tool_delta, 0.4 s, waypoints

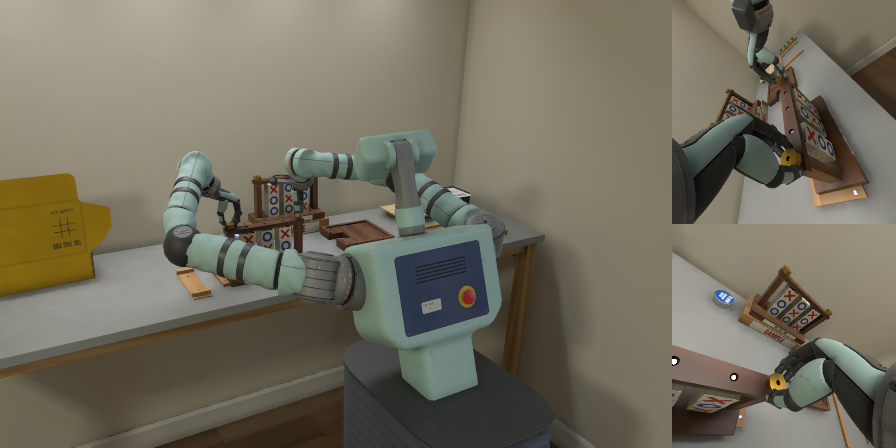R -103 553 1629, 0 100 1, -3 -1 100, 21, tips 13 22 105, 19 56 105, 4 55 105. L -287 554 1524, 0 100 1, -64 1 -77, 21, tips 13 -23 104, 18 -56 105, 3 -56 105. Base. Camera 1526, 1 34 94, 100 -2 0

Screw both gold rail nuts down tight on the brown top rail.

R500500501502501429506t500498499i500504500m500503500 L501500500499501428507t501503500i500496500m500496500 B500500500
